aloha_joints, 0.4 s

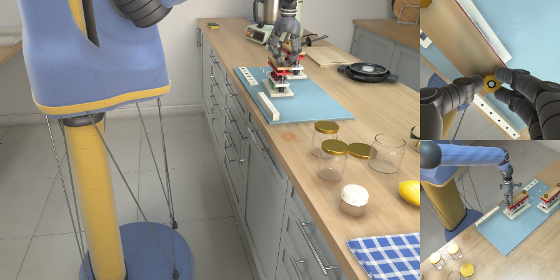R joints 123 22 -128 115 -56 18 -121, 689 -77 1084, 0 0 -100, 48 -88 0, 13, tips 0 -20 176, 15 16 177, -15 17 178. Torso joints 778. Base. Camera -206 -1273 1518, 37 79 -48, 91 -42 0
[2.155, 0.384, -2.241, 2.001, -0.972, 0.314, -2.111, 0.09, 0.000, -0.020, 0.176, 0.015, 0.016, 0.177, -0.015, 0.017, 0.178, 0.778, 0.000, 0.000, 0.000]

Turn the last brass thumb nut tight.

[2.106, 0.417, -2.166, 1.997, -1.054, 0.289, -1.338, 0.00, 0.000, 0.000, 0.167, 0.015, 0.001, 0.171, -0.015, 0.001, 0.171, 0.778, 0.000, 0.000, 0.000]
